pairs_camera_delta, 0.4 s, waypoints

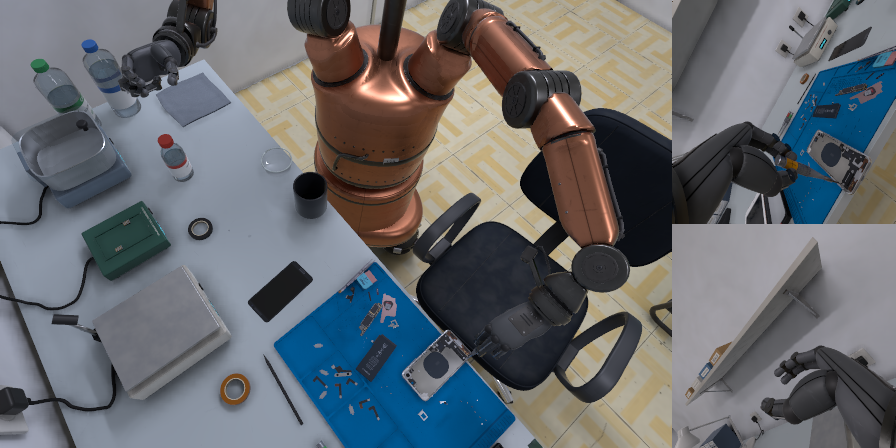R -264 -207 563, 50 70 -52, -87 35 -35, 29, tips 13 18 105, 20 60 105, 5 60 105, -9 34 55. L 257 206 661, -16 63 76, 86 -29 42, 5, tips 7 -30 102, 18 -47 105, 5 -49 106, -8 -26 62. Camera 793, 3 -47 -88

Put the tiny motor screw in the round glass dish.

R: position x=-1 y=-1 z=+0 rotation rx=-0.1 ry=+0.0 rz=+0.0 grip=+1 thumb thumb_x=+0 thumb_y=+0 thumb_z=+0 index index_x=+0 index_y=+0 index_z=+0 middle middle_x=+0 middle_y=+0 middle_z=+0 ring ring_x=+0 ring_y=+0 ring_z=+0 | L: position x=+0 y=+0 z=+4 rotation rx=+0.1 ry=+0.0 rz=+0.4 grip=-5 thumb thumb_x=+2 thumb_y=-6 thumb_z=-2 index index_x=-1 index_y=+4 index_z=-2 middle middle_x=+0 middle_y=+3 middle_z=-1 ring ring_x=+0 ring_y=+0 ring_z=+0
